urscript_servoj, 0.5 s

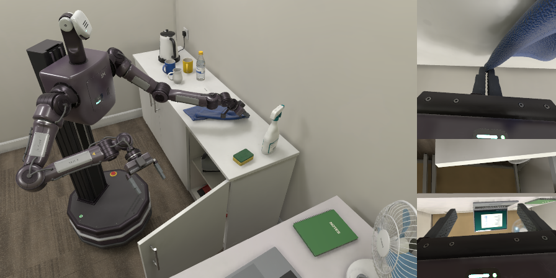R joints 13 60 -38 131 11 -86 72, 508 -291 876, 71 -41 -58, 50 87 0, 110. L joints 47 13 -1 41 21 -45 12, 770 470 777, 59 46 -67, -61 79 1, 4. Torso joints 626. Camera 952 -1010 1802, -21 74 -64, 96 29 2
servoj([0.2320, 1.0447, -0.6574, 2.2876, 0.1886, -1.5087, 1.2575]) # right
rq_move(0) # right
servoj([0.8209, 0.2248, -0.0216, 0.7187, 0.3579, -0.7806, 0.2110]) # left
rq_move(247) # left
set_torso([0.626])

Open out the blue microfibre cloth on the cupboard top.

servoj([0.8265, 0.2229, -0.0211, 0.7050, 0.3520, -0.7713, 0.2136]) # left
rq_move(249) # left
